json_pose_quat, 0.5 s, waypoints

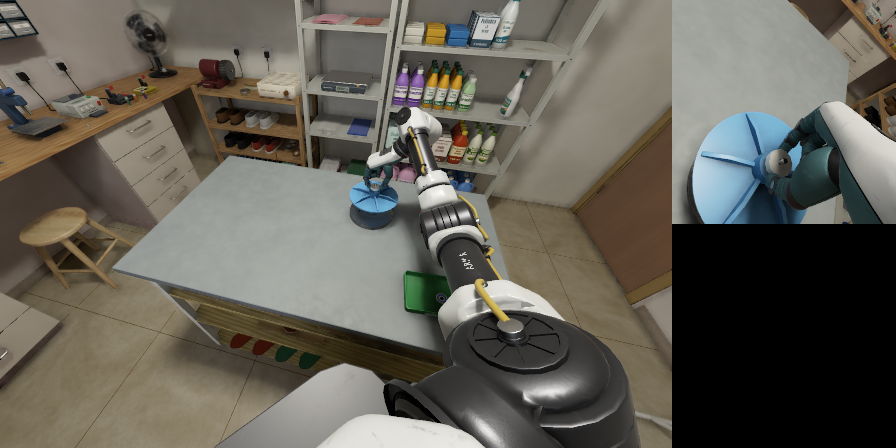R 536 -513 971, 0 0 -100, 72 70 0, 14, tips 15 27 124, 15 67 125, 7 45 62, -10 43 56, -22 42 51. Base. Head -33 45. Camera 75 -51 1459, 57 -38 -73, -54 -84 1
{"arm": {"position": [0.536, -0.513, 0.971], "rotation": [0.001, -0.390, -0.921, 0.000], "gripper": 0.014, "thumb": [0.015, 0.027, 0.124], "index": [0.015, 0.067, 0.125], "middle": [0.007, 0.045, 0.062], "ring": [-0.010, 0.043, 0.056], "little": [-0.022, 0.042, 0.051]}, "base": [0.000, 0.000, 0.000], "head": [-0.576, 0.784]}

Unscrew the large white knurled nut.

{"arm": {"position": [0.536, -0.515, 0.973], "rotation": [0.002, -0.507, -0.862, -0.001], "gripper": 0.017, "thumb": [0.015, 0.024, 0.124], "index": [0.015, 0.070, 0.125], "ring": [-0.010, 0.044, 0.055], "little": [-0.021, 0.041, 0.051]}, "base": [0.000, 0.000, 0.001]}
